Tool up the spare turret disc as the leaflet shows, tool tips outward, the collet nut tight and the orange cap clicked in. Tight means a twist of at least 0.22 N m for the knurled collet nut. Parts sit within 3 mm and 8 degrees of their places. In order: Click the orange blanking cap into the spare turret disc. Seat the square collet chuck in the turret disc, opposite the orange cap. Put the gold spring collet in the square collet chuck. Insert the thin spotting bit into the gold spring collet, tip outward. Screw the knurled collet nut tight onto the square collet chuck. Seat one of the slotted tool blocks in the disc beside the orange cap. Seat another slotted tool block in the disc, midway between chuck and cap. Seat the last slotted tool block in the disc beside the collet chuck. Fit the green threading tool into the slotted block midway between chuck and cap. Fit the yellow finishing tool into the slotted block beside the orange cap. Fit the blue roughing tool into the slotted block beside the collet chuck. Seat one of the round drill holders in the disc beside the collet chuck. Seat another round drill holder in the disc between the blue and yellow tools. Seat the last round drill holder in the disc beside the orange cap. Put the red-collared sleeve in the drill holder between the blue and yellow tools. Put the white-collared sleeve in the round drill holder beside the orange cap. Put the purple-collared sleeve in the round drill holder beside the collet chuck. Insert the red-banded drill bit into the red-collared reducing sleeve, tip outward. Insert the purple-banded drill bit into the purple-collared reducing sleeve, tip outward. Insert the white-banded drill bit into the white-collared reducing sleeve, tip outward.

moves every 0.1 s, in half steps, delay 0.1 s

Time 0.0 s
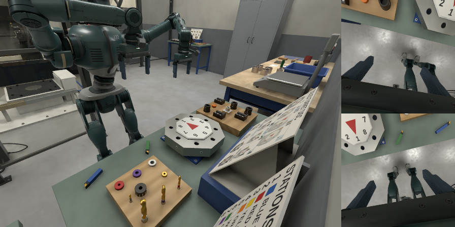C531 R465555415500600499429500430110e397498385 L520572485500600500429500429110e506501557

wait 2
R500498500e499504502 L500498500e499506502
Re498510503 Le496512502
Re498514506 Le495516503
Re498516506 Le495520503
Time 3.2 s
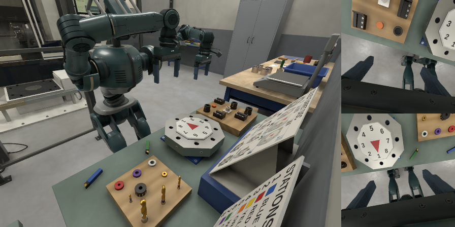C531 R502555407500600500434500425110e435513377 L552572481500600499434500425110e528518552

B549519517
B541516514
B532512511
B520508507
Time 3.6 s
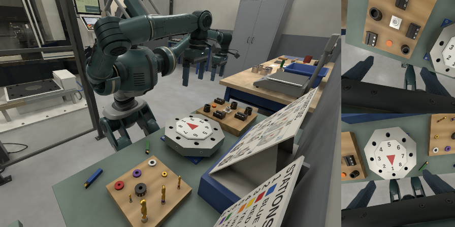C531 R528555404500600500438500422110e463513370 L574572479500600499438500421110e546518550

B508503503
hold
hold
L500500500
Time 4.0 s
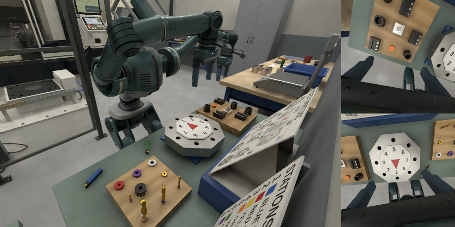C531 R534555403500600500439500421110e469513369 L579572480500600499439500421110e551518549

hold
hold
hold
R495496491500500500460 L501520506500498500460
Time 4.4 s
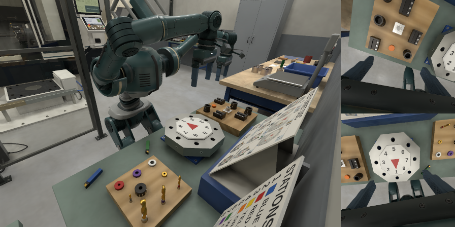C531 R534555403500600500439500421110e469513369 L579572480500600499439500421110e551518549

R486498479500500500460 L501546511500498500460
R474522462500502500460 L502578517500494500460
R465552444500504500460 L502602520500490500460
R460576432500506500460 L503620522500490500460
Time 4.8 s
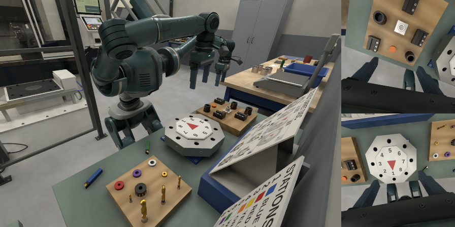C531 R530558397501600499438500421086e466514365 L580585482500600500442500418085e552522551

R455588428500506500460e442540444 L503624522500490500466
R451594427500506500464e439544449 L501610521500490500500
R452594426e439548454 L501590518500492500500
R452594426502504501500e441552458 L501564511
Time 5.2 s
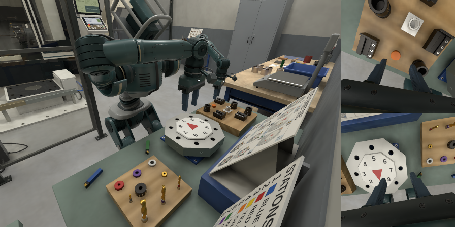C531 R521577381501600499435500424050e454523353 L580610487500600500448500414049e555532554

R452592426500506500500e441548465 L501540506
R452594426500506500500 L500522503
R452594426500506500500 L500514503
R455594425499506502500
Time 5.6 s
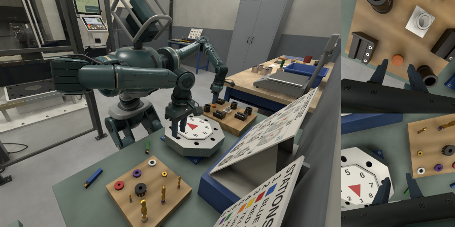C531 R510598365500600500432500426037e441534345 L580618488500600500449500414047e557535554

R455592428499506502500
R462582439
R469568452498504499500
R479548468
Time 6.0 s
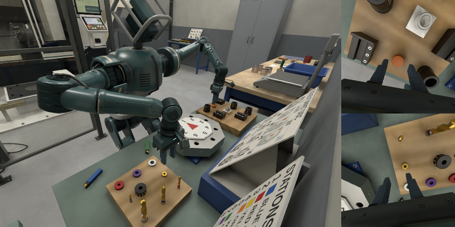C531 R502617351499600500430499429037e430545341 L580618488500600500449500414047e557535554

R488532483e493506499
R496520492500500500500
R498512496
hold
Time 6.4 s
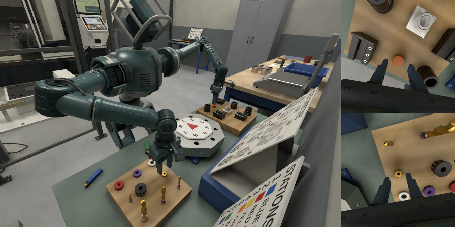C531 R499624347500600499429499429037e428548341 L581618488500600500449500414047e557535554

hold
hold
L500516500498498499500
L500532500
L499534502
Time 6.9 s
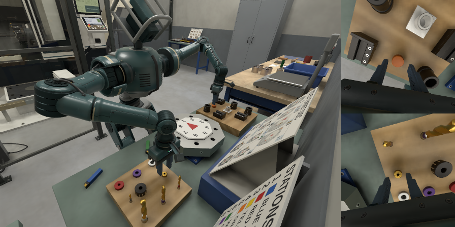C531 R499624347500600499429499429037e428548341 L581619488501600499450500414047e557535554

L500524500
L500516500
L502510501
hold
